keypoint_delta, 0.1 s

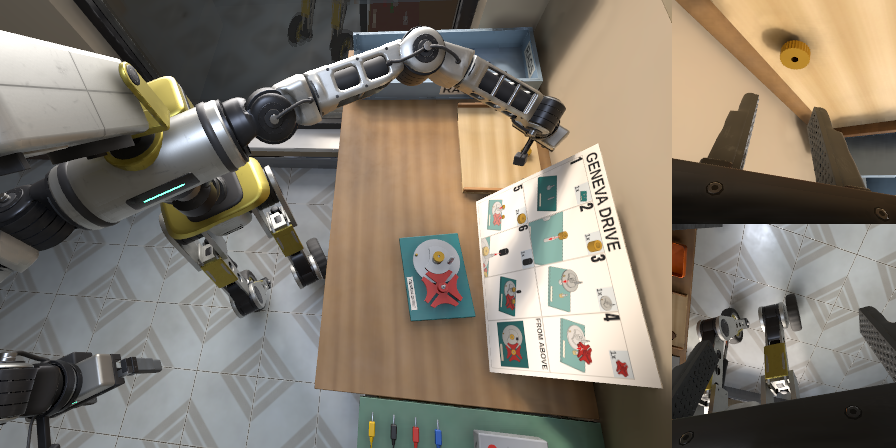R -435 590 -34, 0 100 0, -91 0 -42, 110. L 451 742 536, 40 85 35, -66 0 75, 40. Base. Camera 824, -9 92 39, 99 10 0

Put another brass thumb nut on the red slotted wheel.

L499520501499502498499502498 B500500500
